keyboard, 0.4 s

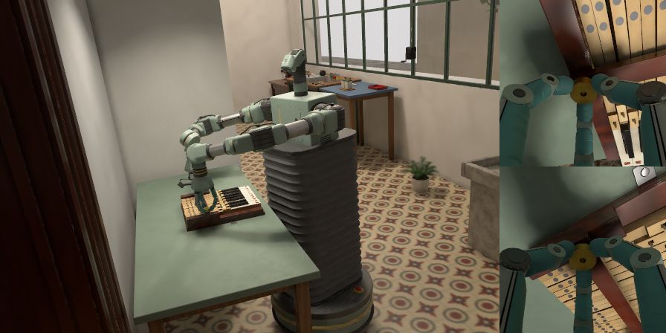R -331 689 1853, 0 100 0, 70 0 -72, 19, tips 0 -17 145, 16 7 146, -15 10 146. L -266 689 1593, 0 100 0, -46 0 89, 20, tips 0 18 145, 13 -11 145, -17 -7 145. Base. Camera 771, -4 31 95, 99 12 0

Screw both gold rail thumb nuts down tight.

R> e12 x1 L> e4 x15 index 1 0 0 middle 0 -1 0
